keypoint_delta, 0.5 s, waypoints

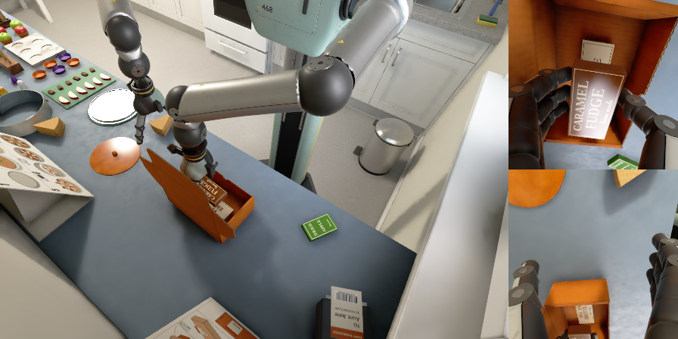R -298 660 638, 0 100 1, 62 -1 78, 126, tips 0 -76 145, 23 73 147, 0 74 146, -23 74 146. L -135 699 442, 0 100 1, 57 -1 82, 50, tips 0 36 145, 23 -30 147, 0 -32 147, -23 -38 147. Base. Camera 1672, 2 81 58, 100 -3 0

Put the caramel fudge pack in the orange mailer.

R500500500t500501500i500500500m500500501r500499500 L498570500493500489509500512t500483497i500514497m500513498r500500500 B500500500
